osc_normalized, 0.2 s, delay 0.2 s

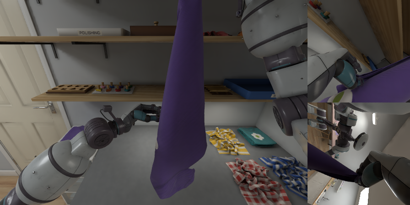R 559 -100 1659, -2 98 -20, -100 -2 0, 0, tips 21 48 154, 31 63 155, 7 62 153. L 623 -33 1257, -2 -100 -7, -100 2 1, 22, tips 22 -36 154, 30 -78 155, 6 -79 155. Base. Head 0 26. Camera 175 0 1529, 90 0 -43, 0 -100 0

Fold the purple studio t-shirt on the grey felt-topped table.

[0.000, 0.000, 0.000, 0.000, 0.000, 0.000, 1.00, 0.000, 0.000, 0.000, 0.000, 0.000, 0.000, 0.000, 0.000, 0.000, -0.014, -0.001, 0.000, 0.000, 0.000, 0.000, 0.93, 0.000, -0.025, -0.003, 0.000, 0.027, -0.002, 0.000, 0.024, -0.003, 0.000, 0.000, 0.000, 0.000, 0.000]
